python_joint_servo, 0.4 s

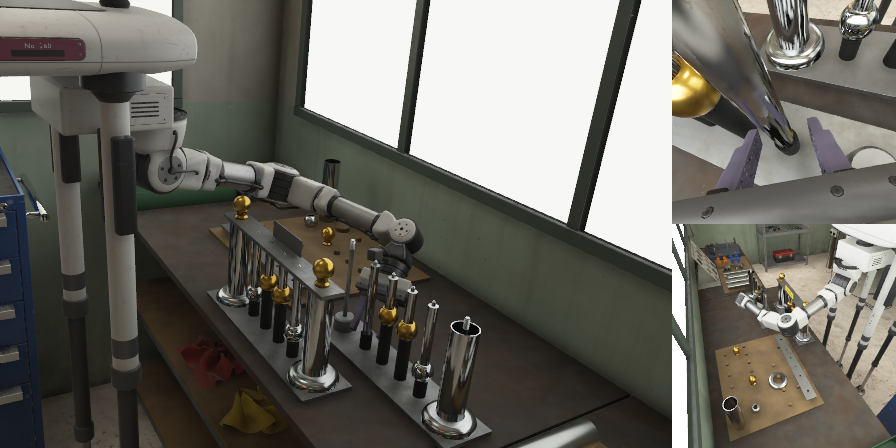R joints -15 74 94 91 61 79 84, 555 -353 876, -64 -30 -70, -42 91 0, 50. Torso joints 682. Base. Camera -270 -1229 1563, 59 72 -36, 79 -60 9
arm.servo_j([-0.265, 1.295, 1.632, 1.589, 1.062, 1.383, 1.465])
arm.gripper.move(0.050)
torso.move(0.682)
base.move(0.000, 0.000, 0.000)

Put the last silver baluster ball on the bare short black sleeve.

arm.servo_j([-0.266, 1.414, 1.503, 1.648, 0.954, 1.458, 1.348])
